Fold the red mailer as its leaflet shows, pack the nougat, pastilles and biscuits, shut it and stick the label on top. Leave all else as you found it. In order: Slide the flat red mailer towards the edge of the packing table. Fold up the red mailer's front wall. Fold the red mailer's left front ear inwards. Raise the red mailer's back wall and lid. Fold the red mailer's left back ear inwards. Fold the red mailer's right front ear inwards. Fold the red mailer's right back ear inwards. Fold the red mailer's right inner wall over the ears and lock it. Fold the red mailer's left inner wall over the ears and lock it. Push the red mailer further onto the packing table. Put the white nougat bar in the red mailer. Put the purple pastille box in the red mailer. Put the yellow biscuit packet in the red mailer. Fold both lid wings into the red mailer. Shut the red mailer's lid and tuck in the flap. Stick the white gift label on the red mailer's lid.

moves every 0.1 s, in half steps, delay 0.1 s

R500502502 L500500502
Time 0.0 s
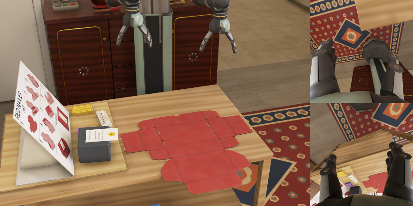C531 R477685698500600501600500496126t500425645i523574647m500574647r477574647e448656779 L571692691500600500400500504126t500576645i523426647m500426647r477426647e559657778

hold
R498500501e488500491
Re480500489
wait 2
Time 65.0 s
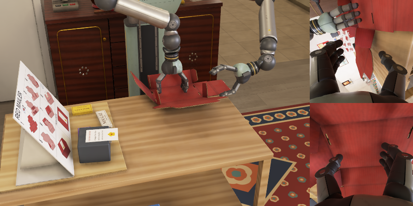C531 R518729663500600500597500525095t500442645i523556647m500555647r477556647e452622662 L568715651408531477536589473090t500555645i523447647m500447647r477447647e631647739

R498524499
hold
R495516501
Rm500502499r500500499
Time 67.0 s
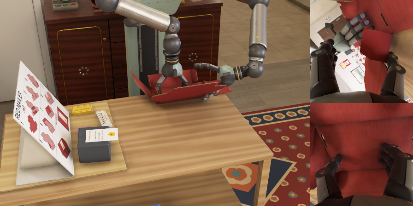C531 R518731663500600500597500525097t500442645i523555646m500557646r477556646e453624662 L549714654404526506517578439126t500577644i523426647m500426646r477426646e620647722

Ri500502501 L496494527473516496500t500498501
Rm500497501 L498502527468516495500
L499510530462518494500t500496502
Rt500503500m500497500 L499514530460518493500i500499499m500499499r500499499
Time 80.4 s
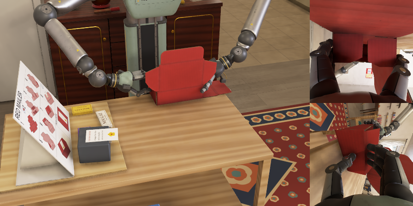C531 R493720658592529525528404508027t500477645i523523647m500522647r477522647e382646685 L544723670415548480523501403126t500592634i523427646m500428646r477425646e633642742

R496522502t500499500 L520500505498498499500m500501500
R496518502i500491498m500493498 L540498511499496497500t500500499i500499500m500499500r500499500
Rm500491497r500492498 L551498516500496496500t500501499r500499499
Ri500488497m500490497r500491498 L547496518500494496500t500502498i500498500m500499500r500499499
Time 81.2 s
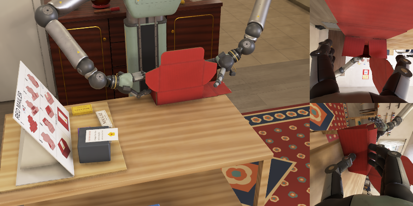C531 R493721658593528525527404508031t500477645i523525647m500525647r477525647e383648685 L557721678419553473531500405126t500595631i523422645m500423645r477421643e638637755

Ri500485496m500487497r500489498 L494490510500498496500t500493506i500511503m500511503r500509505
R496516502t500501500i500491498m500493498r500494499 L490480517502498492500t500489509i500511505m500508504
Rt500505499i500495499m500495499r500496499 L488472516504498489500t500489509i500508502m500505502r500510503
Rm500496499 L490466506506500485500t500488508i500507501m500506501r500510501
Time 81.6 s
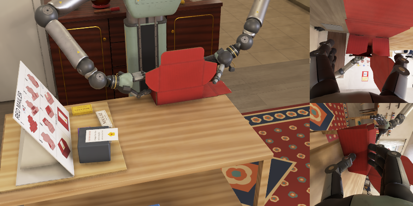C531 R493721658593528525527404508030t500477645i523525647m500525647r477524647e383648685 L556718681422556473533500405126t500590636i523429647m500429646r477426646e639635759

Ri500495499r500496499 L489466498506504482500t500488507i500509500m500509500r500510500
L485466494505504484500t500487506i500510500m500511500r500510500
L479470488506506482500t500487503i500510499m500510499r500510499
L474474485507506481500t500487502i500510500m500510500r500511500
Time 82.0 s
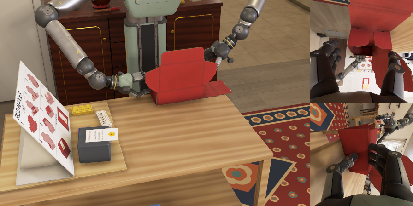C531 R493722658593528525527404508028t500481644i523527647m500527647r477527647e383648685 L554710680429566477531500405118t500577644i523441647m500441647r477439647e639630759

L471476483507506481500t500488500i500511500m500510500r500511500
L472478484506506482500t500489500i500511500m500511500r500511500e481466445
L483488490t500489500i500511500m500511500r500511500e484472463
L495496497500500496500t500489500i500511500m500511500r500511500e495488488
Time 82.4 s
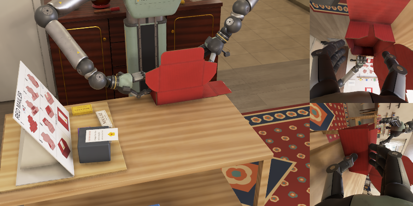C531 R493722658593528525527404508028t500481644i523528647m500527647r477527647e383648685 L548705676438576483527500404091t500562645i523454647m500453647r477453647e636624748

Lt500488500i500511500m500511500r500511500
Lt500488500i500512500m500512500r500512500
Lt500488500i500512500m500512500r500512500
Lt500488500i500512500m500512500r500512500
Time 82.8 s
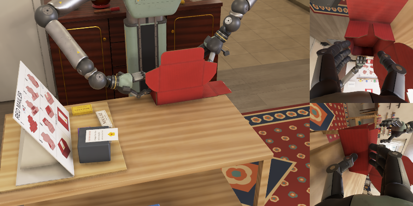C531 R493722658593528525527404508028t500481644i523528647m500527647r477527647e383648685 L548705676438577482527499404065t500550645i523467647m500467647r477466647e636623746

Lt500489500i500506500m500506500r500510500
Lt500490500i500505500m500505500r500505500
Lt500489500i500504500m500504500r500504500
Lt500489500i500503500r500502500
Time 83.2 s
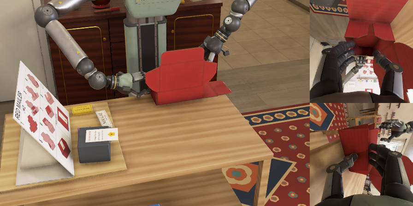C531 R493722658593528525527404508028t500481644i523528647m500527647r477527647e383648685 L548705676438577482527499404044t500538646i523476647m500476647r477477647e636623746

Lt500488500
Lt500496498i500502499m500503499r500502499
Lt500489496i500506498m500506498r500506498
L490502497502502497500t500497500i500499500m500500499r500499500
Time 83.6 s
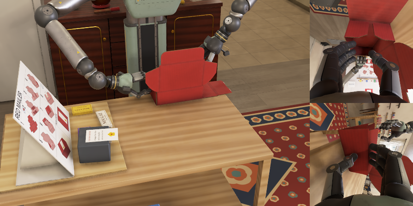C531 R493722658593528525527404508028t500481644i523528647m500527647r477527647e383648685 L548705676438577482527499404030t500527645i523479646m500479646r477479646e636623746

L468500484504502489500t500497500i500501500m500501500r500500501
L449498473506500482500t500492498i500503499m500503499r500503499
L441496470506500478500t500500501i500498501m500498501r500499501
L442498473506500478500t500501501i500497501
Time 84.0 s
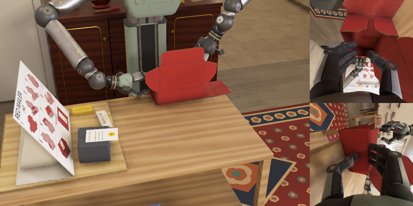C531 R493722658593528525527404508028t500481644i523528647m500527647r477527647e383648685 L541705672446583485526500404021t500521643i523482646m500482645r477482646e631621737

L443496471505500480500r500497501e432464414
L445498471504500481500
L445498471505502484500
L445500471505500484500
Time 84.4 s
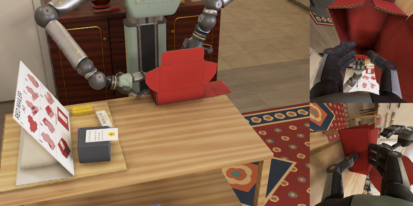C531 R493722658593528525527404508028t500481644i523528647m500527647r477527647e383648685 L529704666459590489526500403026t500523645i523479647m500479646r477479647e617614718

L446500469504500486500
L447504472502500489500
L452518479500500493500
L461534487500500496500
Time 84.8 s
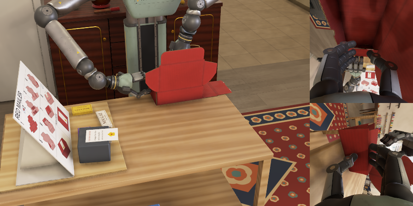C531 R493722658593528525527404508028t500481644i523528647m500527647r477527647e383648685 L517705659467594491526500403026t500523645i523479647m500479646r477479647e602611705

L479552492e471522478
L494564499e483528485
L502566501
L499566502
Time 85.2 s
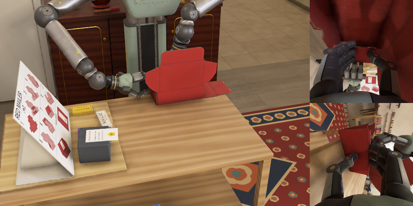C531 R493722658592529525527404508028t500481644i523528647m500527647r477527647e383648685 L513716658469595492525500403026t500523645i523479647m500479646r477479647e594616700

L491566499
L483558497
L479534497r500498501
R498508503 L480510495
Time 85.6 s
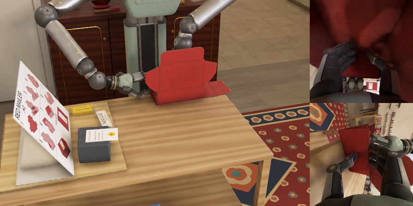C531 R493722658592529525528404508028t500481644i523528647m500527647r477527647e383648685 L510728657468595492525500403026t500523645i523479647m500479646r477480646e591625697

R500506504 L479504497
R500502504 L479504497
R500500504 L479502497
R504500505500500500500 L479502497r500498500
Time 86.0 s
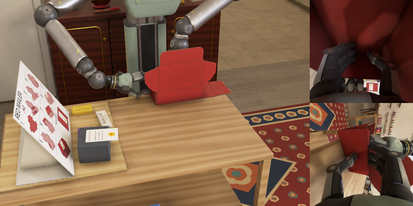C531 R492722658592529525528404508028t500480644i523526647m500526647r477525647e382647685 L507728656469595492525500403026t500523645i523480646m500479646r477479646e587626696

R508502507 L479500497i500498501
L479498497
L479496497
L479494497i500498501r500499501
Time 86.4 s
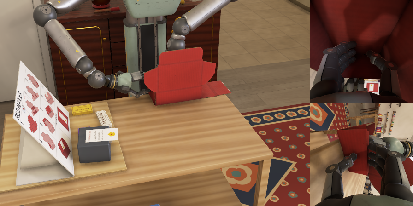C531 R492721658592529524529404507028t500480644i523525647m500525647r477525647e382647685 L504728655470595492525500403026t500523645i523479646m500479646r477478646e584626695

hold
Li500497501
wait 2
R512510507 L485496498
R509516508 L485498498
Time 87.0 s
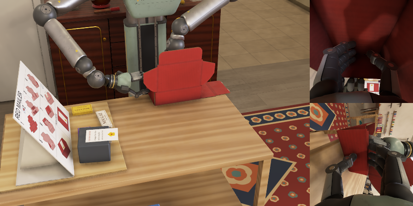C531 R491721658592530524529405507028t500479644i523525647m500525647r477525647e381646685 L504728655470595492525500403026t500523645i523479647m500479646r477479646e583626694

R508520507 L485500498r500499501
R506526506 L485502498
R504528505
R502530504 L485504498
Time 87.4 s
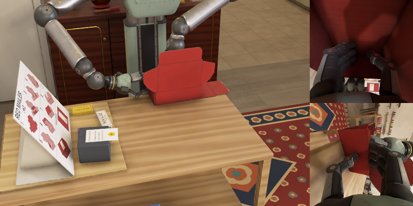C531 R491722658593528525527404508028t500483643i523529647m500528647r477528647e382648685 L504728655470595492525500403026t500523645i523479646m500479646r477479646e583626694

R502530504
Lr500497502
L490504497i500496502
L496504500
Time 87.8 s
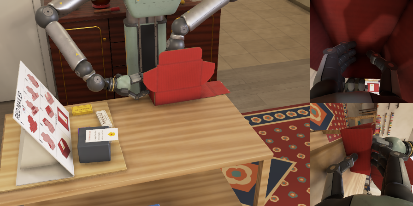C531 R491724657593527525526404508032t500482643i523533648m500532648r477532647e383649685 L504728655470595492525500403026t500523645i523479646m500479646r477480646e583627694

L499506502
Ri500488498 L503508502r500497501
R504524505 L507510504499498502500i500496502
R504528505 L510512503
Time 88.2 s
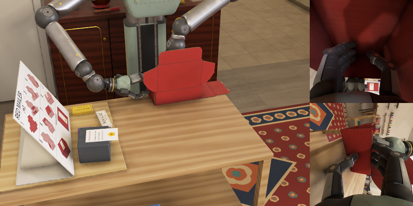C531 R491724657593526525525404508033t500482644i523533648m500533648r477532648e383649685 L504728655469595492525500403026t500523645i523479646m500479646r477479647e584627695

R502530504 L510512503r500497500
R501532505 L510510503
L516500505
L522488506i500495503e517476507
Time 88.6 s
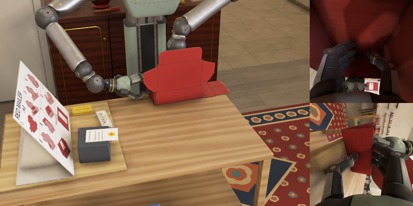C531 R491724657593526525525403508034t500483643i523535648m500534648r477534648e383650685 L504728655469595492526500403026t500523645i523479646m500479646r477477647e585627695

R504526505 L522476506i500496502r500501499e520470509
R503520506 L520470505i500501499r500502499
R503514506 L520470505i500503498
R501510505 L519472507i500503498
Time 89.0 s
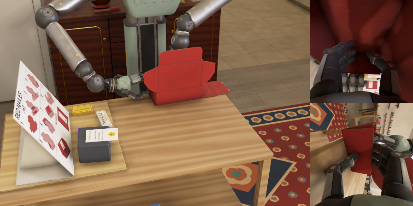C531 R491724657593527525526404508035t500483643i523535648m500535648r477534648e383649685 L509724656469595491526500403026t500523645i523475648m500479646r477477647e589623697

R501510505 L511482504r500501500
hold
hold
hold
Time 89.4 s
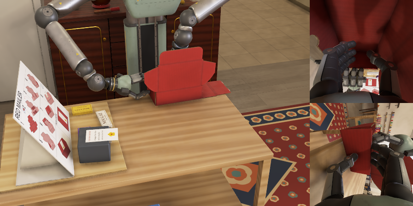C531 R491723657593527525526404507032t500482643i523532648m500532648r477531648e383649685 L511720657469595491526500403026t500523645i523478646m500479646r477478646e592620698

hold
hold
L525482517499500506500
L549460531497500510500
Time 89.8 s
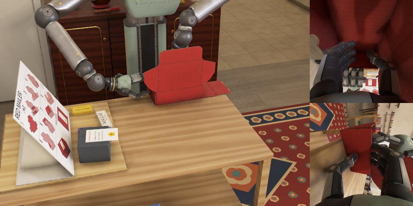C531 R492723657593528525527404507032t500482643i523532648m500531648r477531648e383649685 L511720657469595491526500403026t500523645i523478646m500479646r477478646e592620698

L559450537496498511500
L558454536496500514500
L560462535498500515500
L564472533497500517500e581496580
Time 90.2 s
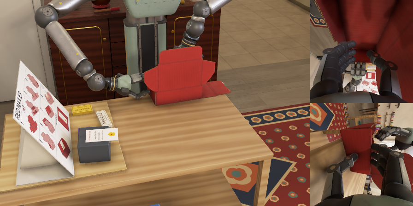C531 R492723657593528525527404507031t500482643i523532648m500531648r477531648e383649685 L522710664461591489526499404026t500523645i523478646m500479646r477478646e609617710

L570484534494500522500e584510595
Re504494493 L577494535493500524500e583522604
L579498535492500525500e572530611
L575502534494500526500t500502500i500498500m500498500r500498500e558528608
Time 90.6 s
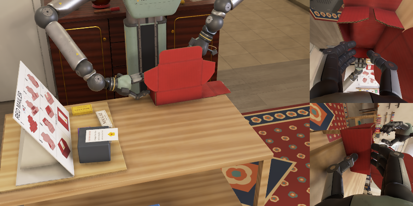C531 R492723657593528525527404507031t500482643i523532648m500531648r477531648e383648685 L537705671448584485527500404026t500523645i523478646m500479646r477478646e627619730

L557514529493498524500t500506500i500495500m500494500r500495500e538534589
L536524521493496519500t500509500i500492500m500491500r500491500e526534566
L528530519496494519500t500511500i500490500m500489500r500489500e518528552
L526530515495494520500t500512500i500489500m500489500r500489500
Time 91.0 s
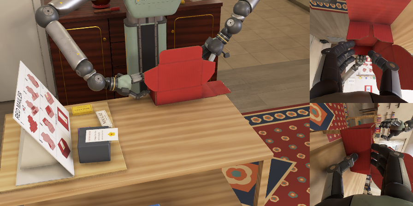C531 R492723658593528525527404508031t500482643i523532648m500531648r477531648e383648684 L549707677434572480528499404036t500527645i523474646m500474647r477474647e637626750

L522534513494494518500t500512500i500488500m500489500r500489500
L517538510494496518500t500513500i500488500m500488500r500488500
L514540504494496515500t500513500i500488500m500488500r500488500
L509540501495498513500t500513500i500488500m500488500r500488500
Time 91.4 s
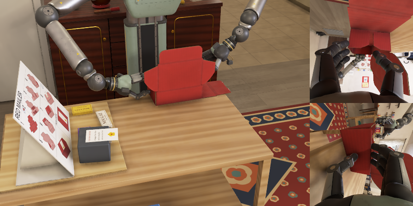C531 R492723658593528525527404508031t500482643i523532648m500531648r477531648e383648684 L554714680425562475532500405062t500540645i523460647m500460647r477460647e639632758

L503524502t500512500i500488500m500488500r500488500
L500510500t500512500i500488500m500488500r500488500
Lt500513500i500489500m500489500r500489500
L499504497499500502500t500512500i500489500m500489500r500489500
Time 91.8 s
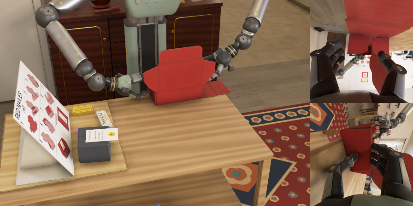C531 R492723658593528525527404507031t500482643i523532648m500531648r477531648e383648684 L555719680422556473533500406091t500555645i523446647m500446647r477446647e639635759

L500512484499502506500t500511500i500489500m500489500r500489500
L499522469498506508500t500510500i500490500m500490500r500490500
L489522463498508508500t500513499i500489499m500489499r500489499
L476516465498508508500t500514496i500489496m500489496r500489496
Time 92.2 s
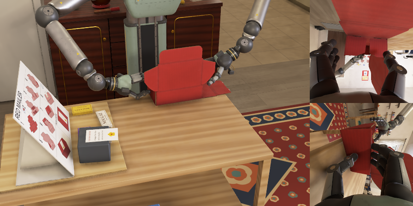C531 R492723658593528525527404508031t500482643i523532648m500531648r477531648e383648684 L555721677419553474531500405119t500568645i523431647m500431647r477431647e638637754

L464510474497506505500t500512495i500489495m500489495r500489495
L456508481498504503500t500513492i500489493m500489493r500489493
L453506484499502502500t500513491i500488492m500489492r500489492
L457506486499502502500t500513491i500488492m500488492r500488492e485504466
